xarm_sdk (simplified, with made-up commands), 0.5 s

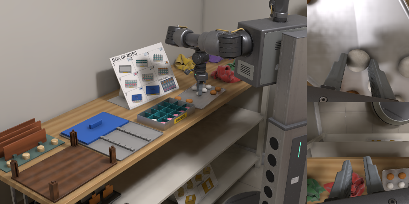R 381 -280 317, 1 0 -100, -62 78 0, 20. L 516 119 30, 0 0 -100, 94 -33 0, 35. Camera -1438 1388 991, 82 -41 -41, -45 -89 -1
right.set_servo_cartesian([381.0, -279.7, 316.9, -179.9, 0.4, -141.5])
right.set_gripper_position(154)
left.set_servo_cartesian([515.8, 119.4, 30.4, -179.9, 0.0, 70.8])
left.set_gripper_position(269)

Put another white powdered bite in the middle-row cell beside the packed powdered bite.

right.set_servo_cartesian([380.9, -279.5, 317.0, -179.9, 0.4, -141.5])
left.set_servo_cartesian([513.3, 122.9, 61.2, -179.9, 0.0, 70.8])
left.set_gripper_position(240)
